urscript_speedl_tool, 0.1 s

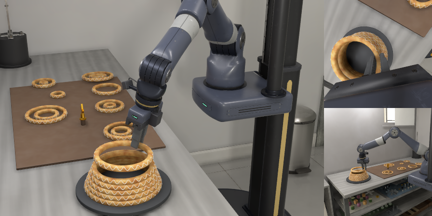R -70 610 1194, -23 96 12, 46 0 89, 15. Base. Camera 725, 0 39 92, 100 0 0

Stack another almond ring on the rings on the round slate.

speedl(in_tool([0.000, 0.000, 0.000, 0.00, 0.00, 0.00]), a=5)
rq_move(255)
set_base([0.000, 0.000, 0.00])
